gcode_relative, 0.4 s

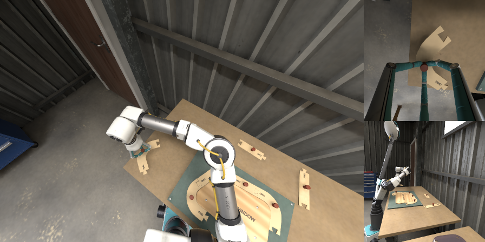R 449 266 923, 0 0 -100, -73 -68 0, 11, tips 0 -13 198, 10 5 198, -10 6 198. Base. Camera 302 11 1633, 47 8 -88, 17 -99 0

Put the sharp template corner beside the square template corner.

G91 G1 X-13.9 Y-46.1 Z6.2 A0.2 B-0.1 C26.3 S0.0
M100 (middle) 0.4 1.0 -0.7
